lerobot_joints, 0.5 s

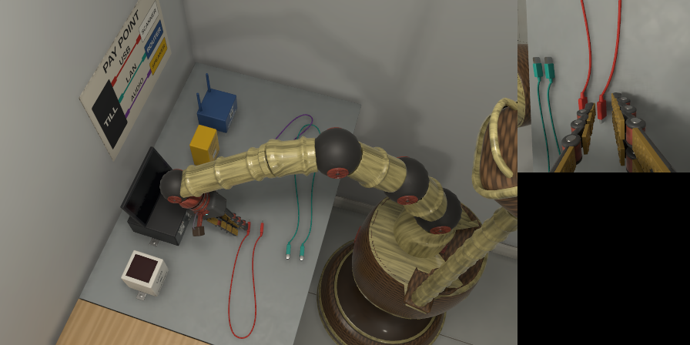R joints -25 36 7 76 3 92 94, 531 247 48, -49 -18 -85, 80 29 -52, 23. Torso joints 69. Camera 234 709 1408, 21 -42 -88, -90 -43 -1
{"j1.pos": -24.9, "j2.pos": 36.4, "j3.pos": 6.8, "j4.pos": 76.1, "j5.pos": 2.6, "j6.pos": 92.0, "j7.pos": 94.1, "grip.pos": 17, "t1.pos": 68.8}

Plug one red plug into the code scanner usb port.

{"j1.pos": -24.9, "j2.pos": 35.5, "j3.pos": 7.9, "j4.pos": 78.2, "j5.pos": 2.6, "j6.pos": 89.6, "j7.pos": 93.9, "grip.pos": 13, "t1.pos": 68.8}
